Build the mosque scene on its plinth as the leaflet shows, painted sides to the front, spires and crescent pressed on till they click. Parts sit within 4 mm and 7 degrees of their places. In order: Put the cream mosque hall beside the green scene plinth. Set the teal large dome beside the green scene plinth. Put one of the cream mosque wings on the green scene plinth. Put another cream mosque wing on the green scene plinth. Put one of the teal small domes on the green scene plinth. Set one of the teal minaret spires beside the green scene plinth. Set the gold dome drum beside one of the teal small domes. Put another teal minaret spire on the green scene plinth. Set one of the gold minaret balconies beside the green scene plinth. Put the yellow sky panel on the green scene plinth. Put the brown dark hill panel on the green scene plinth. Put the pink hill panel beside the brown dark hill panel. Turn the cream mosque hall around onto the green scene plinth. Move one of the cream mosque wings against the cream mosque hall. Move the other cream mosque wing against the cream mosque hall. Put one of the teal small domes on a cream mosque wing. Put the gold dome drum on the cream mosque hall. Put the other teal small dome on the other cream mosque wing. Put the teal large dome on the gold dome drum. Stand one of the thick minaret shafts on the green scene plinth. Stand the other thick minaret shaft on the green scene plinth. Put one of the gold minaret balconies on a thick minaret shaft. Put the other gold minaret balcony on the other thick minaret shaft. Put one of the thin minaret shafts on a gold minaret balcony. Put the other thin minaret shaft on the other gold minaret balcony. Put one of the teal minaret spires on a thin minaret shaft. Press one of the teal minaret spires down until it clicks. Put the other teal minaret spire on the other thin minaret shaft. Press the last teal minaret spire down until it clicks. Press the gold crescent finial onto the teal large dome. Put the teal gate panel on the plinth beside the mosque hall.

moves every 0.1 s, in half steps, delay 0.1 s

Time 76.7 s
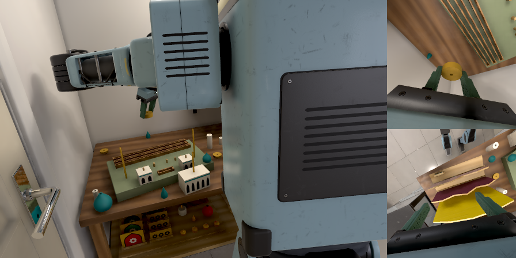C524 R584561456500600500400500493110e660515449 L450584477469594517453501412044e420525406

L587502434497494499500
L587502434e517506527
L588502436500496500500
L586502436498496501500
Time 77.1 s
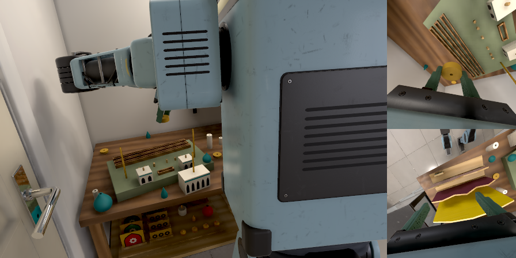C524 R584561455500600500400500493110e660515449 L470584462469594516456501410044e423527411

L585502435498494501500
L587502434e545500555
L588502436499496498500e553476567
L586504436499496498500e566464574
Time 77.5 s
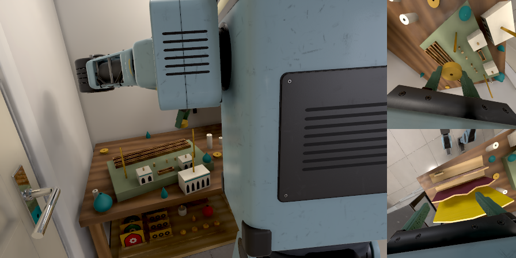C524 R584561455500600500400500493110e660515449 L487584449468594515459500409044e430529420

L584518436497494499500e579470576
L579528440e590478572
L570552448500496500500e586514556
L557572454500494500500e574552538
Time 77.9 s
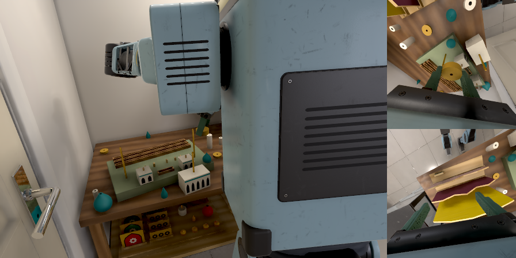C524 R584561455500600500400500493110e660515449 L507589434467594514462500407044e451525439

L540588468e554568517
L524598481499496498500e535568502
L513598491499496498500
L506594495499496498500
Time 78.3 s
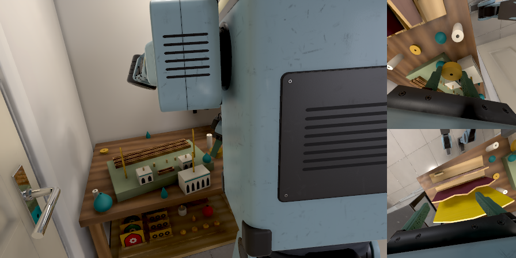C524 R584561455500600500400500493110e660515449 L515609428467594512466500406044e461539440

L501576497
L499556498502498499500
L500530500
L500510500
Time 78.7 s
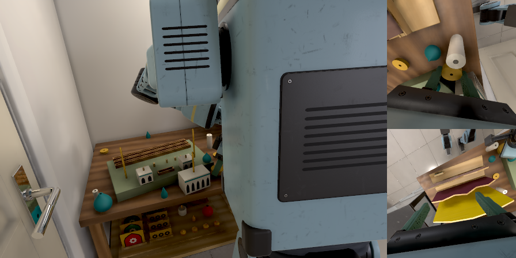C524 R584561455500600500400500493110e660515449 L515623427467594511468500405044e462545439

hold
hold
L496506497
L495510494499500498500
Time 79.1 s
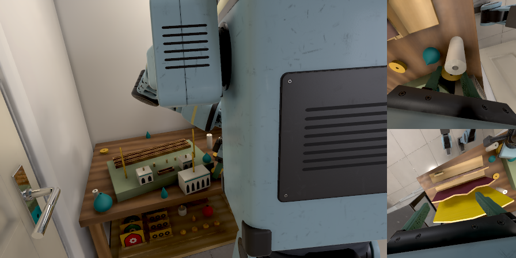C524 R584561455500600500400500493110e660515449 L515624427467594512468500405044e462546438

L495510496
L499508498
hold
hold
